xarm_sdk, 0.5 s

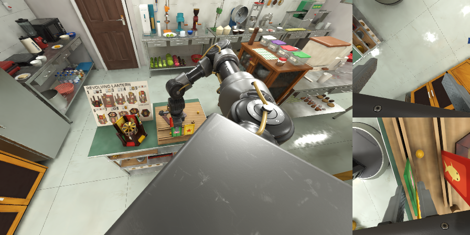R 371 -378 120, -3 2 -100, 76 -64 -4, 22. L 483 409 498, 0 0 -100, 0 100 0, 110. Base. Head -49 51. Camera 100 -58 746, 41 -48 -78, -76 -65 0
right.set_servo_cartesian([371.2, -378.2, 120.3, -177.6, 0.2, 49.9])
right.set_gripper_position(167)
left.set_servo_cartesian([483.4, 409.3, 498.4, -180.0, 0.0, -180.0])
left.set_gripper_position(850)
base.move(0.0, 0.0, 0.0)
head.move(-49.4, 51.1)

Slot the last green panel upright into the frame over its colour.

right.set_servo_cartesian([371.3, -378.5, 123.9, -177.6, 0.2, 49.9])
right.set_gripper_position(0)
left.set_servo_cartesian([483.2, 409.1, 498.4, -180.0, 0.0, -180.0])
